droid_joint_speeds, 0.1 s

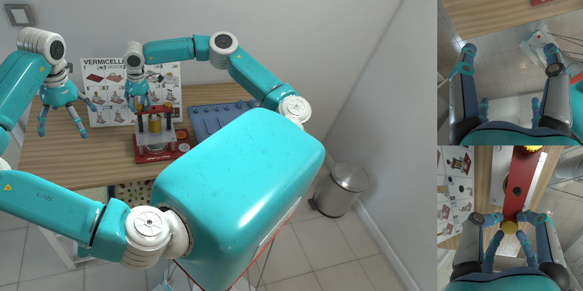R joints 102 29 -91 65 -71 81 119, 542 -75 245, 0 1 -100, -41 91 0, 35, tips 0 -24 123, 24 0 123, 0 24 123, -24 0 123. L joints 98 57 -60 93 -72 109 -28, 449 207 409, 0 0 -100, 0 -100 0, 126, tips 0 73 123, 73 0 123, 0 -73 123, -73 0 123. Torso joints 484. Base. Camera -186 401 973, 39 -56 -73, -73 -67 12

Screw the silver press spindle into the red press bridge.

[-0.08, -0.02, 0.15, -0.04, -0.11, 0.12, -1.77, 0.68, 0.000, -0.009, 0.000, 0.000, 0.000, 0.000, 0.000, 0.000, 0.000, 0.010, 0.000, 0.008, 0.00, 0.01, 0.00, 0.00, 0.00, 0.00, 0.00, 0.00, 0.000, 0.000, 0.000, 0.000, 0.000, 0.000, 0.000, 0.000, 0.000, 0.000, 0.000, 0.000, 0.000, 0.000, 0.000, 0.00]
